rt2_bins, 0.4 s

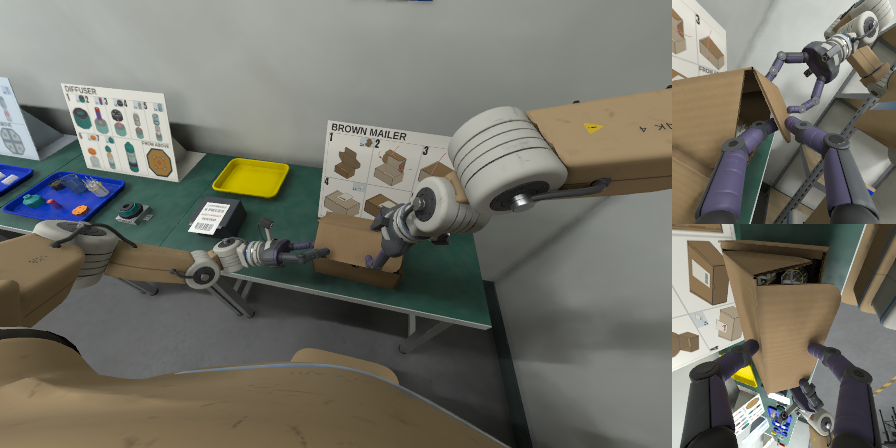R 370 -5 183, 31 31 -90, -95 2 -32, 57, tips 0 -37 146, 0 36 146. L 345 99 156, 15 -97 20, -82 -1 57, 1, tips 0 9 146, 0 -9 146. Base. Head 12 52. Camera 92 18 592, 60 13 -79, 21 -98 0

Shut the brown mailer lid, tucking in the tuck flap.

0 128 128 128 128 128 128 144 128 129 128 128 128 128 128 128 128 128 128 128 224 128 132 128 128 121 128 128 128 128 128 128
